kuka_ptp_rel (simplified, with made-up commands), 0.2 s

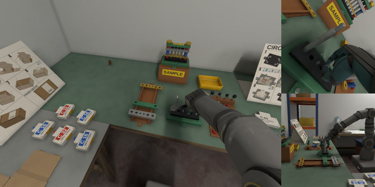R joints 12 -4 24 123 -31 26 35, 471 53 845, 5 -14 -99, 100 -1 5, 0, tips 14 29 90, 16 45 92, 5 36 57. Torso joints 368. Base. Camera 20 178 1345, 71 17 -69, 23 -97 0

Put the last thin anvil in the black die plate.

PTP_REL {A1 0.16, A2 -0.17, A3 0.09, A4 0.64, A5 -0.90, A6 -0.88, A7 1.03}
GRIP(0.5)
